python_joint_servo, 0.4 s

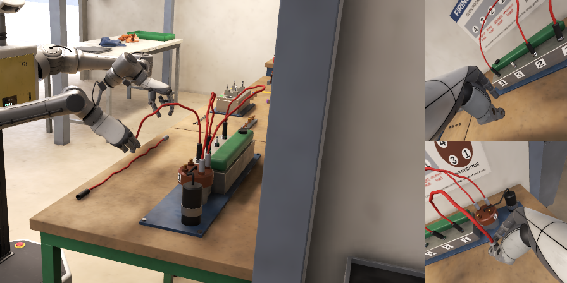R joints 58 62 -44 94 -106 54 -92, 707 -157 178, 13 77 -63, 89 -37 -27, 3, tips 16 36 133, 18 62 135, 7 48 68, -11 46 60. L joints 68 60 -64 132 39 -106 95, 623 230 176, 16 17 -97, -92 -33 -21, 14, tips 15 -29 134, 16 -72 135, 7 -47 80, -11 -44 71. Torso joints 642. Base. Camera 1415 -1452 673, -31 90 -31, 94 35 6
right.servo_j([1.018, 1.080, -0.760, 1.647, -1.858, 0.949, -1.598])
right.gripper.move(0.003)
right.move_thumb(0.016, 0.036, 0.133)
right.move_index(0.018, 0.062, 0.135)
right.move_middle(0.007, 0.048, 0.068)
right.move_ring(-0.011, 0.046, 0.060)
left.servo_j([1.186, 1.054, -1.110, 2.297, 0.674, -1.850, 1.653])
left.gripper.move(0.014)
left.move_thumb(0.015, -0.029, 0.134)
left.move_index(0.016, -0.072, 0.135)
left.move_middle(0.007, -0.047, 0.080)
left.move_ring(-0.011, -0.044, 0.071)
torso.move(0.642)
base.move(0.000, 0.000, 0.000)

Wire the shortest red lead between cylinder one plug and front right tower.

right.servo_j([1.044, 1.075, -0.719, 1.510, -1.930, 0.811, -1.696])
right.gripper.move(0.000)
right.move_thumb(0.021, 0.073, 0.115)
right.move_index(0.025, 0.026, 0.114)
left.servo_j([1.186, 1.054, -1.110, 2.296, 0.675, -1.850, 1.653])
left.move_index(0.016, -0.072, 0.136)
left.move_middle(0.007, -0.047, 0.079)
